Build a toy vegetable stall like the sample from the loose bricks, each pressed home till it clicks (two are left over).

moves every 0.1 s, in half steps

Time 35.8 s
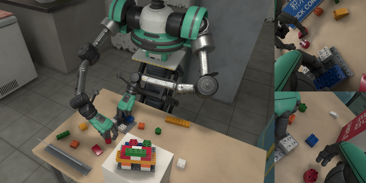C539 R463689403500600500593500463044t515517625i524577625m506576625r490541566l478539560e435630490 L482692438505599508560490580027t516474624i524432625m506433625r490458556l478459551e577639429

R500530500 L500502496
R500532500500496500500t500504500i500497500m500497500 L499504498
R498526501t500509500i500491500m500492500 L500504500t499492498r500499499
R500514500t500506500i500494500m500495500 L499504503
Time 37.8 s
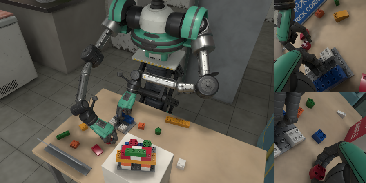C539 R463697403500600500595500470026t515527624i524567625m506568625r490541558l479540553e439631487 L482689440504600507560492580041t515481624i524425625m506425626r490458558l478460552e577639429

Rr499501498l500501499 L524496532487498509500t500501500r500501506
L518504524489498506500r500501505l501500504
L509508513r500501505l501500504
Rt501508498r500501499l500501499 L503514505r500500502
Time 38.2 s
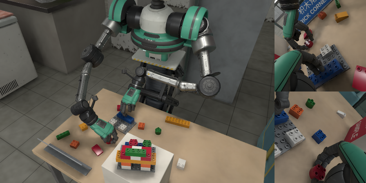C539 R463697403500600500595500470026t515527624i524567625m506568625r490542556l478541552e439631487 L486689444500600500559500581042t515482624i524425625m506424626r490460565l479461558e580641430

L503518501r500500501
L504524500
L508530502500500500500e506502503
L509538504e506502503
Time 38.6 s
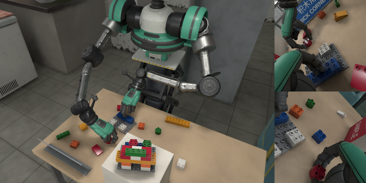C539 R463697403500600500595500470026t515527624i524567625m506568625r490543556l478541551e439631487 L486691444498600499559502581041t515482624i523426625m506425624r490460566l479461559e581641431

L512542505
L511542503i500498501
L511540503i501497501m501498502
Lm501498503
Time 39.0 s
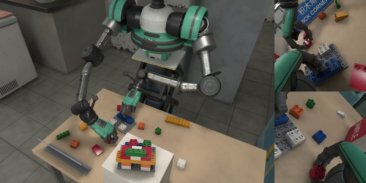C539 R463697403500600500595500470026t515527624i524567625m506568625r490543556l478541551e440631487 L486692444496600497559505580041t515482624i524426625m506425623r490460566l479461559e582641431

hold
R499496498t501512497i499494499m499494498r500500501l500500501 L508534502i500496501
R498482501t503524492i498489497m499488496r500500502 L505520502m500498504
R500468504500504500500t504536485i498482494m499482493r500500501 L503504501
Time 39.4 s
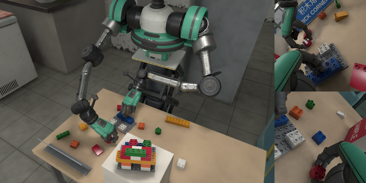C539 R463695403500600500595500470024t515528624i523567625m506568625r490543557l478541551e439631488 L486692444497600497559504580042t515482624i524425625m506425624r490460566l479461559e582642431

R504462516500526500500t505537483i498481493m500482492 L499494498m500498504
R512466530502550499500t504537484m500482492r500500499 L497486499i500498501
R515474540502564499500t504536484l501500499 L497476499
R520480544500566500500m499481492r500501499e447506579 L504464498t500501500m500499499
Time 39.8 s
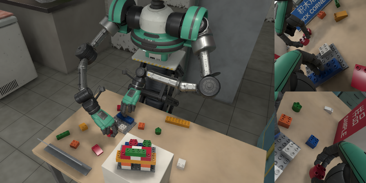C539 R465689409500600501582501443023t515529624i525566625m506567625r490542557l478541552e428634501 L486689444500600500559501581044t515482624i524422626m507423628r490460566l479461559e581641430

R522484545500566500500 L524460482500506500500i500501499m500500498
R523486547501566497500 L547464465500512500500m500501498
R523488547501566497500 L565478453502516499500t500501500e592446484
R522488545502566499500 L575492445502520499500m500500499e606436494
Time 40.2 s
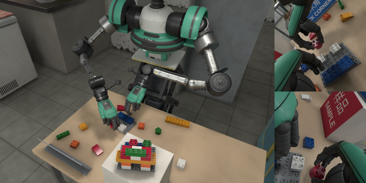C539 R469686418500600500546500411023t515529624i525566625m506567625r490543556l478541551e421635515 L494682438500600500565500576044t515482624i524423625m506423626r490460566l479461559e592633427

R520488544502566499500 L580502442500520500500e611432507
R520488544500566500500 L582504441500520500500
R520490544500568500500 L580504442500520500500
R520488544500568500500 L578504443501520502500
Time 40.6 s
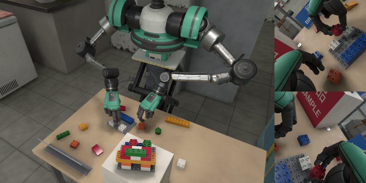C539 R473684428501600500500500400023t515529624i525566625m506567625r490543556l478541551e423641522 L512683425500600499576500565045t515483624i524423625m506423625r490460566l479461559e615619431

R518490545502566499500 L571510447503518501500
R518494545502566499500 L560516456502516499500
R520504544502562499500 L537524473500512500500
R518514541503554501500 L517528489
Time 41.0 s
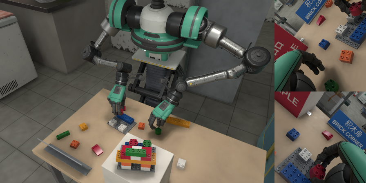C539 R477682437502600499455500411023t515529624i525566625m506567625r490543556l478541551e431649523 L524686416500600500583500556045t515483624i524423625m506423625r490460566l479461559e625609437

R513526527503532501500 L505518497
R507530512 L500506500
R502522504
hold
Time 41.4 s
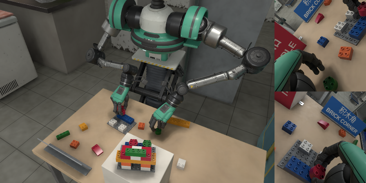C539 R479687441502600499443500418023t515529624i525566625m506567625r490543556l478541551e435653524 L525689416500600500583500555045t515483624i524423625m506423625r490460566l479461559e625610437

hold
hold
R503508501501504502500 L498510501500496500500
R506516499499508503500 L497522499500490500500
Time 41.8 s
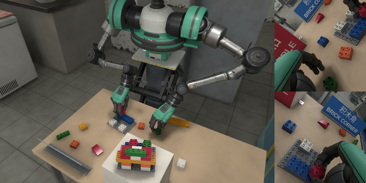C539 R479688441501600500442500419023t515529624i525566625m506567625r490543556l478541551e435653524 L524689416500600500583500556045t515483624i524423625m506423625r490460566l479461559e625611437

R506516499 L499524498
R502510499 L500520500
R500506500 L501520502
R499506503e495496498 L500518500t500497500i500503500m500503500
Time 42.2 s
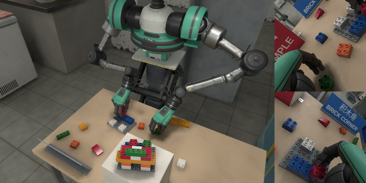C539 R480690441500600499440499420023t515529624i525566625m506567625r490543556l478541551e437654524 L524694416500600500581500559045t515483624i524423625m506423625r490460566l479461559e624613436

R499510503 L500514500t500492500i500508500m500508500
R499516503 L500512500t500489500i500512500m500512500
R497520504 Lt501491498i499504499m500504499r500500499
R497522504 Lt501500500i500501500m500501500r500500501
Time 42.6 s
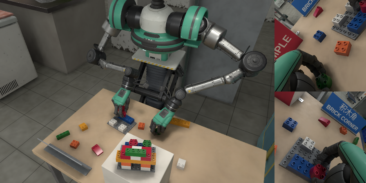C539 R480691441500600498440499420023t515529624i525566625m506567625r490543556l478541551e436653524 L524697416500600500581500559027t515475624i524432625m507432625r490460566l479461559e623614436

L500502500t501494499i499504500m500504499r499500500
R497518504 L499502498t501480494i499513497m499513496r500500498l500500498
Lt503466487i498518494m499518493r500500497
Lt504464484i498518493m499518492r500500497l501500497
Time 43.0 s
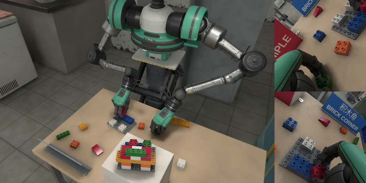C539 R480692441500600498440498420023t515529624i525566625m506567625r490543556l478541551e436654524 L525697416500600500581500559024t515473624i524434625m506434625r490460564l479461558e623614436

Lt504464485i497518494r500500497
Lt503466486r500500497l501499498
L497500499t503468487i497516495m500516493r500500497l500500498
Lt502472490i498514496m500514495r500500497l500500498
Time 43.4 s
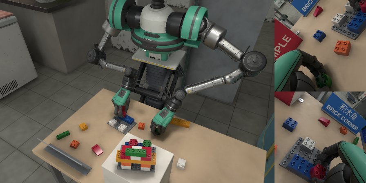C539 R480692441500600498440498420023t515529624i525566625m506567625r490543556l478541551e436654524 L524697416500600500581500559023t515472624i523434625m506434625r490460561l479460555e623615436

Lt502477492i499512497m500512496l500500498
Lt501480494i499510497m500510497r500499497l500499498
Lt501483495i499509497m500509497l500499498
Lt500485496i498508498m500508497
